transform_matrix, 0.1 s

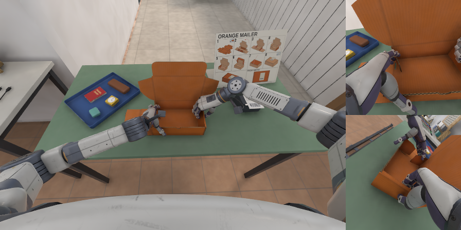R 523 -144 828, 0 7 -100, -1 100 7, 13, tips 15 34 122, 20 61 124, 4 63 124, -12 63 121, -28 64 109. L 492 56 829, 16 -47 -87, -96 -27 -3, 96, tips 13 28 113, 25 -125 112, 1 -125 113, -12 -118 115, -28 -115 94. Base. Head 0 55. Camera 121 0 1403, 58 0 -81, 0 -100 0
right matrix: -1.000 -0.009 0.002 0.523 -0.009 0.997 0.071 -0.144 -0.003 0.071 -0.997 0.828; gripper: 0.013; thumb: 0.015 0.034 0.122; index: 0.020 0.061 0.124; middle: 0.004 0.063 0.124; ring: -0.012 0.063 0.121; little: -0.028 0.064 0.109
left matrix: 0.226 -0.961 0.158 0.492 -0.842 -0.274 -0.465 0.056 0.490 -0.028 -0.871 0.829; gripper: 0.096; thumb: 0.013 0.028 0.113; index: 0.025 -0.125 0.112; middle: 0.001 -0.125 0.113; ring: -0.012 -0.118 0.115; little: -0.028 -0.115 0.094
base: 0.000 0.000 0.000
head: 0.003 0.953

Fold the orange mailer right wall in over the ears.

right matrix: -1.000 -0.010 0.002 0.524 -0.010 0.997 0.076 -0.142 -0.003 0.076 -0.997 0.828; gripper: 0.000; thumb: 0.015 0.037 0.122; index: 0.021 0.061 0.124; ring: -0.012 0.062 0.121
left matrix: 0.229 -0.963 0.143 0.492 -0.840 -0.270 -0.471 0.055 0.492 -0.013 -0.871 0.826; thumb: 0.015 0.028 0.113; index: 0.021 -0.123 0.113; middle: 0.004 -0.122 0.115
